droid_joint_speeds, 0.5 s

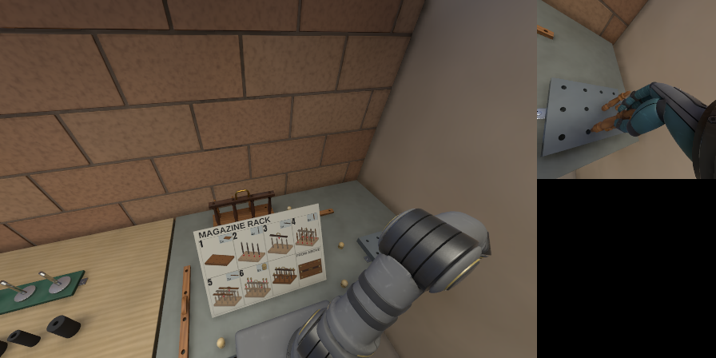R joints 68 20 -14 105 54 33 -76, 219 -461 163, 4 -4 -100, 71 -70 5, 11, tips 13 28 104, 20 51 105, 5 52 105. Torso joints 574. Base. Camera 22 134 720, 76 -22 -61, -28 -96 0

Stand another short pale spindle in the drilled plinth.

[-0.48, -0.39, -0.04, 0.08, -0.68, -0.03, 0.94, 1.00, 0.000, 0.000, 0.000, 0.000, 0.000, 0.000, 0.000, 0.000, 0.000, 0.000, 0.000, 0.000, 0.000]
